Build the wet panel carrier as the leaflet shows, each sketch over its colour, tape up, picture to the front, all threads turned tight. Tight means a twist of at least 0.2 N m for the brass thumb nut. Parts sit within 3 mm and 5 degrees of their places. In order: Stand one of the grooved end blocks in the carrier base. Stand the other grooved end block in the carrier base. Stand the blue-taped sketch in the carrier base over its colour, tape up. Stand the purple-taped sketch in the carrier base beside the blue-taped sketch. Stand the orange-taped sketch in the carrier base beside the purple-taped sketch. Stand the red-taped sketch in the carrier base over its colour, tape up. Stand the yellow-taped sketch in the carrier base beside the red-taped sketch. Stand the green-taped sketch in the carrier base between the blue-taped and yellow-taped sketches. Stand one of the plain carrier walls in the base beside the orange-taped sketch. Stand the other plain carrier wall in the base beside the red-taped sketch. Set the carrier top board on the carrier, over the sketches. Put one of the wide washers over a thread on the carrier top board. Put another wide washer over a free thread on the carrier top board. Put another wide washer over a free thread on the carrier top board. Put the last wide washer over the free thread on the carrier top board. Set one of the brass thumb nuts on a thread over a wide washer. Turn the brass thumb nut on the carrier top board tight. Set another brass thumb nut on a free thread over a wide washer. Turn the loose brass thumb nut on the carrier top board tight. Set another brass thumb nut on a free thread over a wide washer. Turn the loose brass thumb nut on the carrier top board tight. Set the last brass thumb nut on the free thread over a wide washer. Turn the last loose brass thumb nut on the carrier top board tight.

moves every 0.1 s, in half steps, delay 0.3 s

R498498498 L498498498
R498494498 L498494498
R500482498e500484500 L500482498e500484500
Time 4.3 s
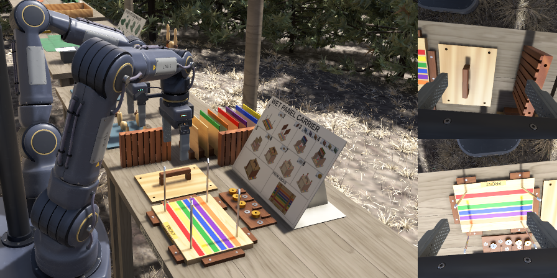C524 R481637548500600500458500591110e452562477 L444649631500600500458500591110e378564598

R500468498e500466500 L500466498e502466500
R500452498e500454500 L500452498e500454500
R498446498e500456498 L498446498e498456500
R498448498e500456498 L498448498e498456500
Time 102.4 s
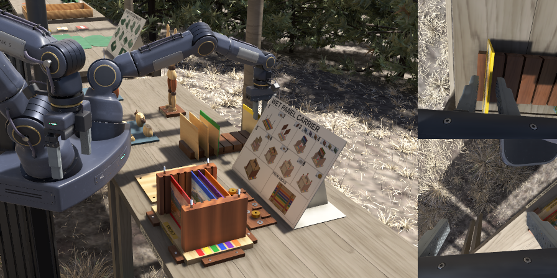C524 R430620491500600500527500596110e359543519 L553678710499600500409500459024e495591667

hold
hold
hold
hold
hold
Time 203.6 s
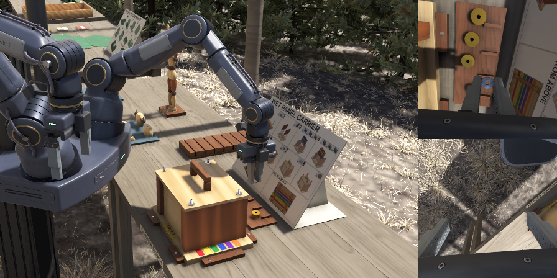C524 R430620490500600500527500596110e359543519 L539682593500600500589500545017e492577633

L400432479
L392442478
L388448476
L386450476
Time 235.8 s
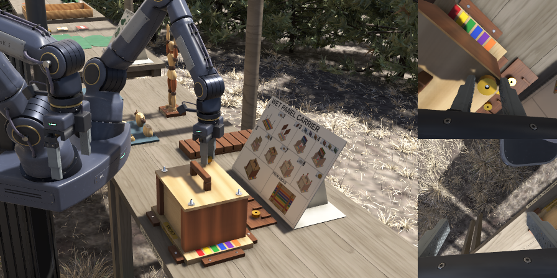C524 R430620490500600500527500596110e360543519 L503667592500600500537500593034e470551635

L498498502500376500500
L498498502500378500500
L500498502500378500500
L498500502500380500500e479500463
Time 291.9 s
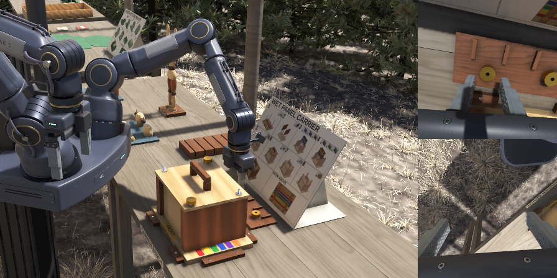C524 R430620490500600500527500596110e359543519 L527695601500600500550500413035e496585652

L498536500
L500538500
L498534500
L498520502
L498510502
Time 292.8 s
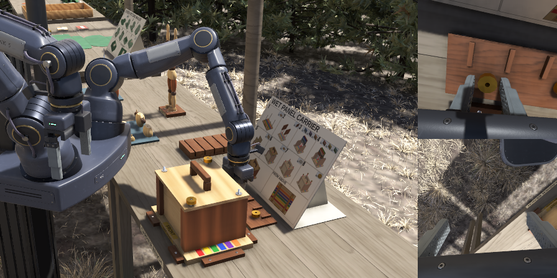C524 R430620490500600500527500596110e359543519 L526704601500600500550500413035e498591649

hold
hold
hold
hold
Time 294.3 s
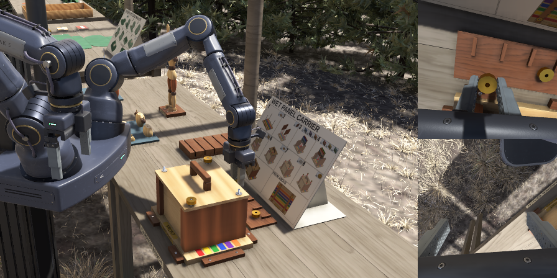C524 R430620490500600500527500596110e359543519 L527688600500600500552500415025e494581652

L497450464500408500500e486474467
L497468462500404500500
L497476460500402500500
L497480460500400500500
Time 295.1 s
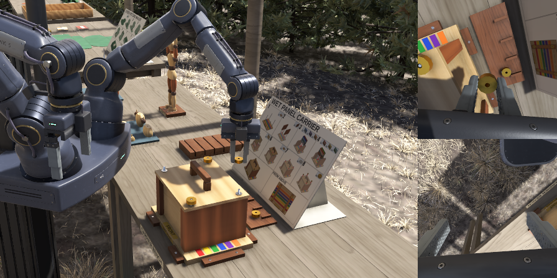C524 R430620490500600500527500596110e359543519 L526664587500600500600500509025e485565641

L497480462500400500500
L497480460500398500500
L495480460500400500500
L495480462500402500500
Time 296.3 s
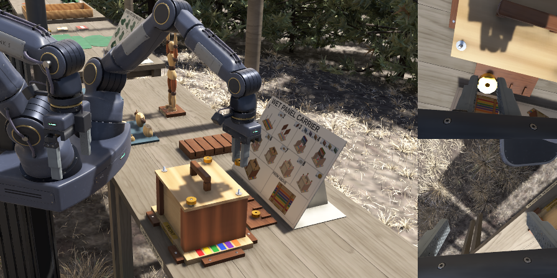C524 R430620490500600500527500596110e359543519 L525652561500600500436500577025e475562612

L497484462500404498500
L496504466498412500500
L498526474498428500500
L499538486500458500500
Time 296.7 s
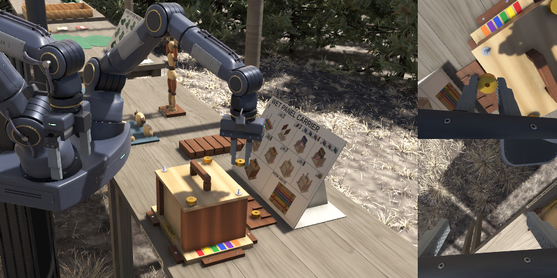C524 R430620490500600500527500596110e359543519 L525649552500600500401500516025e470564602

L498534498
L498520502
hold
hold
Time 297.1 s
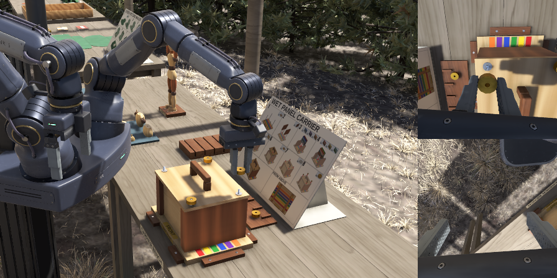C524 R430620490500600500527500596110e359543519 L524653546499600500406500466025e469568595

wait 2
L498498504500498500500
hold
L498498504
hold
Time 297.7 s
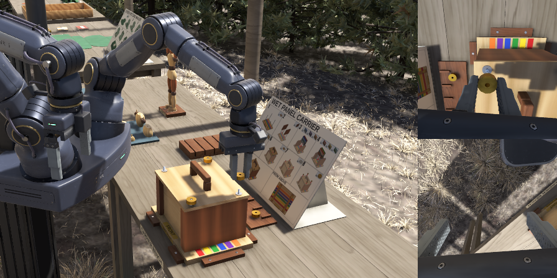C524 R430620490500600500527500596110e359543519 L524655546500600500406500465025e469569595

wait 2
L498502504
L498508504
L498510504
L498510502
L498510502
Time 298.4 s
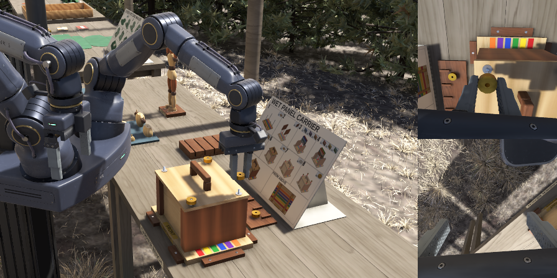C524 R430620490500600500527500596110e359543519 L524656547500600500407500464025e469569595

L498510502
L498510504
L498510504
L500510502
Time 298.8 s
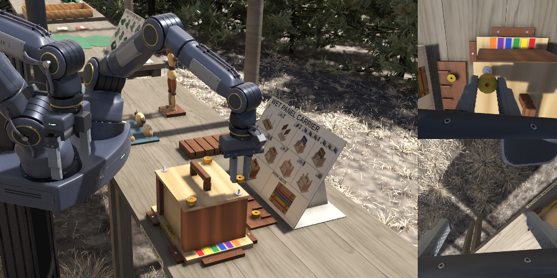C524 R430620490500600500527500596110e359543519 L524658547500600500407500464025e470570594

L500508502
L498510502
L498508502
L498506502
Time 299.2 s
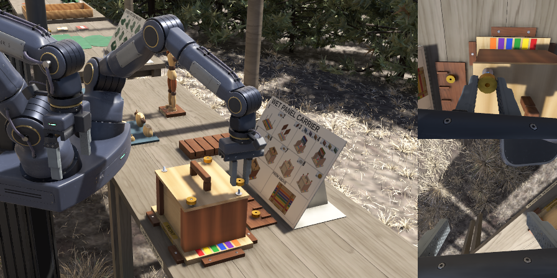C524 R430620490500600500527500596110e359543519 L524661547500600500407500464025e470571594

L498504502
L498504502
L498506502
L498508502
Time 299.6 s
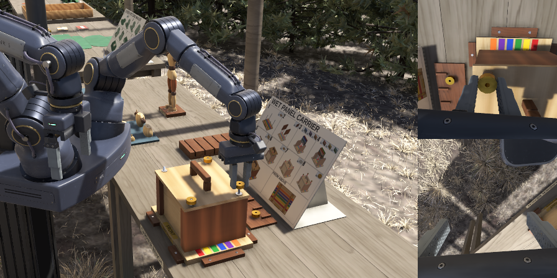C524 R430620490500600500527500596110e359543519 L524663547500600500407500464025e470572594

L498508502
L498508502
L498506502
hold
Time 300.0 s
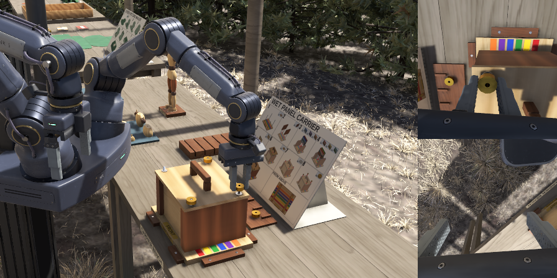C524 R430620490500600500527500596110e359543519 L524664547500600500407500464025e471572593

hold
hold
L498500502498548500500
L498500502498594500500
L498500502500618500500
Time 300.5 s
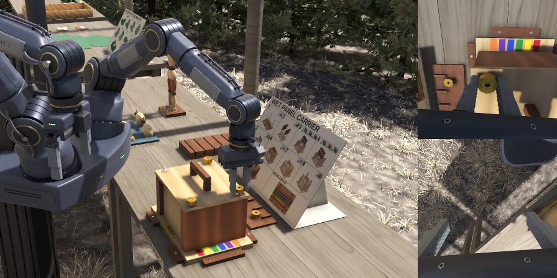C524 R430620490500600500527500596110e359543519 L524666547500600500407500464025e471573593

L498500502500618500500
L498500502500618500500
L496500502500618500500e526508526
L496500502500618502500
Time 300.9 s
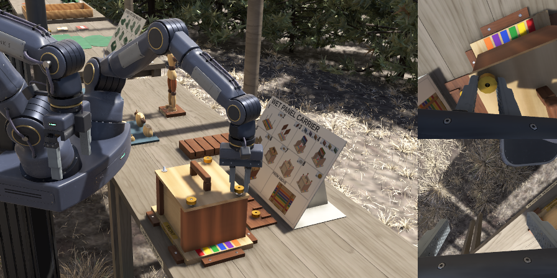C524 R430620490500600500527500596110e359543519 L524666547500600500401500516025e473573596

L496500502500618502500
L496500504500616502500
L496500504500616502500
L496500504500618502500
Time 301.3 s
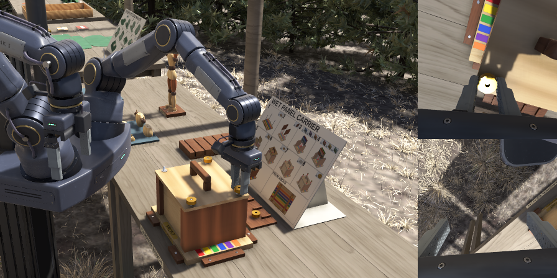C524 R430620490500600500527500596110e359543519 L524666547500600500447500585025e478574601

L496500504500616502500
L496500506500616502500
L496500506500616500500
L496500506502620500500
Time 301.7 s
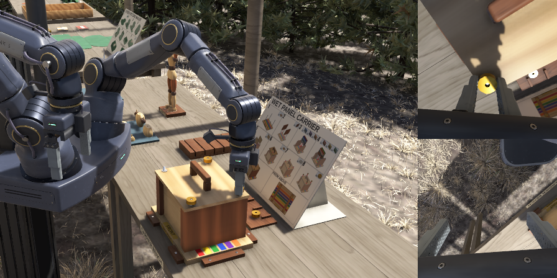C524 R430620490500600500527500596110e359543519 L525666546500600500519500598025e482576605

L496500506502620500500
L496500506502618500500
L499500508502616500500
L499500508502618500500
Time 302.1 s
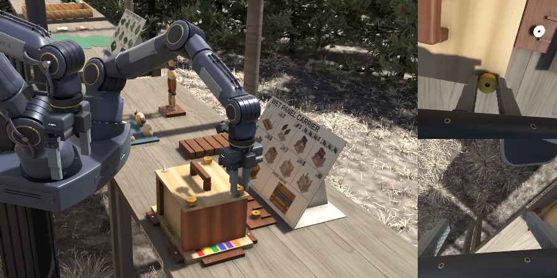C524 R430620490500600500527500596110e359543519 L524666546501600500590500543025e485578608

L499500508502618500500e519522517
L499500508500618500500
L500500506500618500500
L500500506502618500500
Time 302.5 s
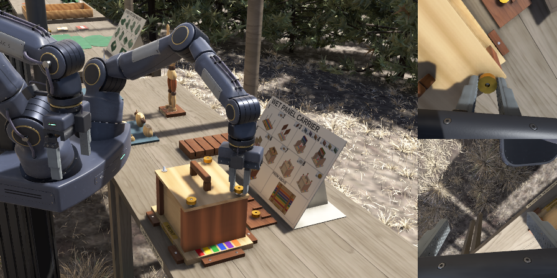C524 R430620490500600500527500596110e359543519 L524666546500600500592500460025e488581611

L500500506500616500500
L500500506500616500500
L500500506500608500500
L500500504500568500500
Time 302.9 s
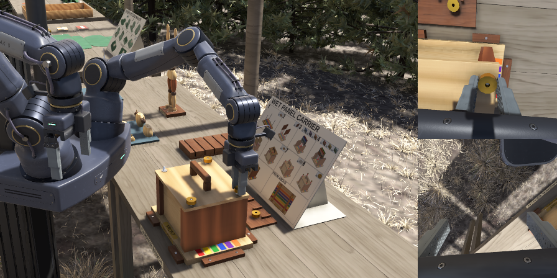C524 R430620490500600500527500596110e359543519 L524666546500600500530500405025e491584614

L500500504500526498500
hold
hold
L500500504500490500510
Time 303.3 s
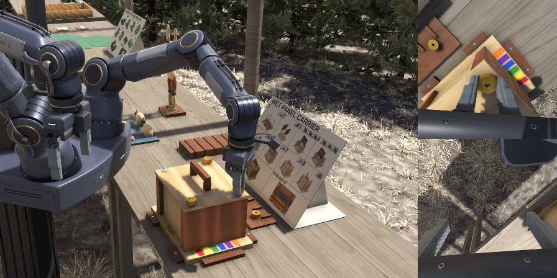C524 R430620490500600500527500596110e359543519 L524666547500600500461500408025e492587616

L500500504500474500509
L500500504502436500500
L500500504502398500500e493492490
L500500504500378500500
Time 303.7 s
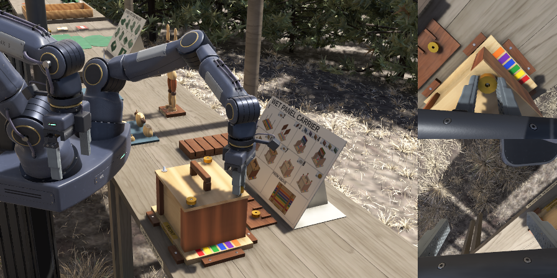C524 R430620490500600500527500596110e359543519 L524666547500600499461499408025e492587616

L498498500500378500500
L498498500500378500500
L498498500500378498500
L498498504500376498500
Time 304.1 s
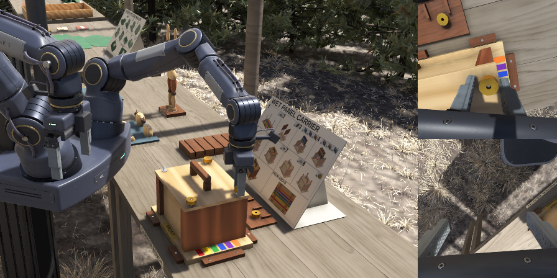C524 R430620490500600500527500596110e359542519 L524666547500600500523500403034e491585614

L498498504500378500500
L498498502500378500500e489492487
L498498500500376500500
L498498502500376500500
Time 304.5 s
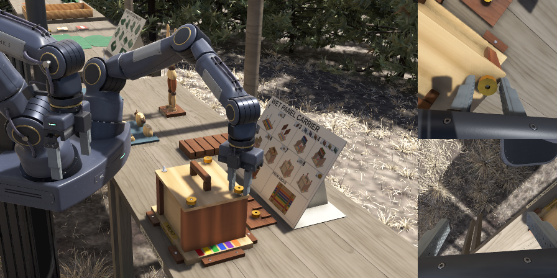C524 R430620490500600500527500596110e359542519 L524666547501600500590499456034e488581611

L498498502500378500500
L498498502500378500500
L498498502500378500500
L498498504500374500500
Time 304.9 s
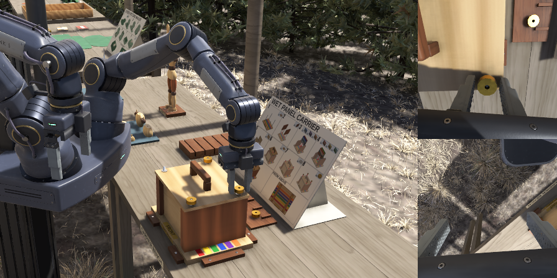C524 R430620490500600500527500596110e359543519 L524666547500600500591500541034e485578608

L498498502500374498500
L498498502500376498500
L498498502498378500500
L500498504498376500500
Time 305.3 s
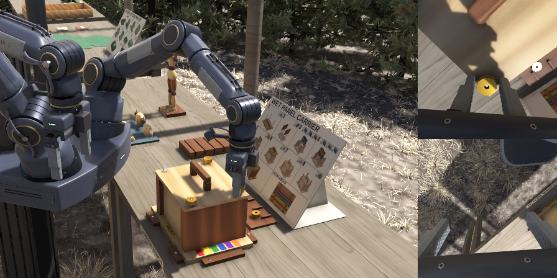C524 R430620490500600500527500596110e359543519 L524666547500600500526500597034e482576604

L500498504500378500500e487498483
L498498502500378500500
L498500502500378500500
L498498502500376500500
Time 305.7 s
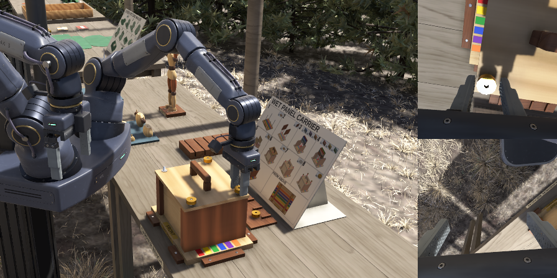C524 R430620490500600500527500596110e359543519 L524666547500600500441500581034e477574600

L498498502500380500466
L498498502500418500500
L498500502500456500500
L500498502500482500500
